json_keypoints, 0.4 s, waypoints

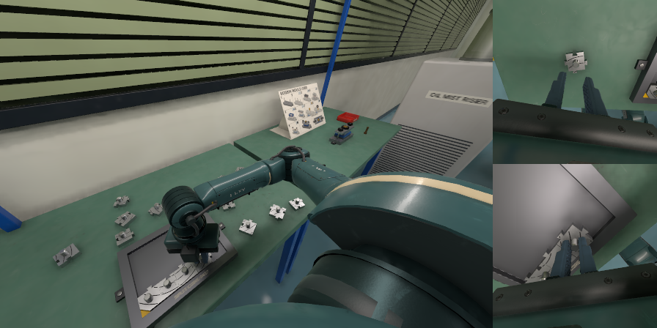R 328 -95 40, 0 0 -100, -62 -78 0, 13. L 395 253 110, 0 -1 -100, -17 -99 1, 28. Base. Camera 96 -56 497, 62 -52 -59, -64 -77 0
{"right": {"points": [328.2, -94.7, 160.5, 338.7, -81.9, 40.5, 317.9, -108.0, 40.5]}, "left": {"points": [395.1, 253.5, 229.7, 390.8, 229.0, 109.8, 398.8, 276.7, 109.6]}, "base": [0.0, 0.0, 0.000]}

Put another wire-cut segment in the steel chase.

{"right": {"points": [328.1, -94.6, 160.4, 343.3, -75.9, 40.4, 313.2, -113.7, 40.4]}, "left": {"points": [395.1, 253.5, 229.7, 390.7, 228.9, 109.9, 398.8, 276.9, 109.6]}, "base": [-0.2, 0.2, 0.000]}
